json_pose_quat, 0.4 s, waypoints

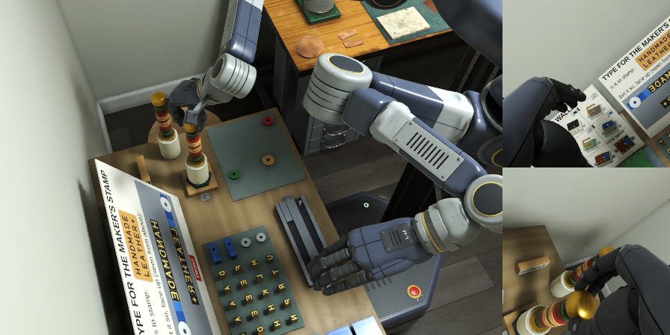R 549 -166 1081, 1 1 -100, 59 -81 0, 28, tips 14 22 124, 24 65 126, 7 66 125, -10 43 56, -22 42 50. L 421 320 1260, 25 -4 -97, -95 16 -26, 96, tips 15 12 123, 21 -106 124, 4 -106 125, -13 -107 122, -28 -104 102. Base. Camera 669 549 2022, -19 -50 -85, -94 35 0
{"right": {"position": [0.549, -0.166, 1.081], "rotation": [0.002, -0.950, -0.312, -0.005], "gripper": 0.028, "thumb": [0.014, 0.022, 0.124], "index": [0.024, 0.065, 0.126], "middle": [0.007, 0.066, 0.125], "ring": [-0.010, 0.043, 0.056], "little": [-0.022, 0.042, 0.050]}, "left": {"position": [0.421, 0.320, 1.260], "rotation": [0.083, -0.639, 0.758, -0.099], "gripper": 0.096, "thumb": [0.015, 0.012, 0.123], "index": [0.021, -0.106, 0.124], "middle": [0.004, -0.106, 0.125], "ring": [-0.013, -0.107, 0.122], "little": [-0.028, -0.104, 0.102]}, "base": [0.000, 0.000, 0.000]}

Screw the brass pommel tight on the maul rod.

{"right": {"position": [0.548, -0.165, 1.080], "rotation": [0.001, -0.999, -0.039, 0.001], "gripper": 0.013, "thumb": [0.016, 0.037, 0.122], "index": [0.022, 0.057, 0.123], "middle": [0.006, 0.059, 0.123], "ring": [-0.010, 0.044, 0.055]}, "left": {"position": [0.421, 0.320, 1.261]}}
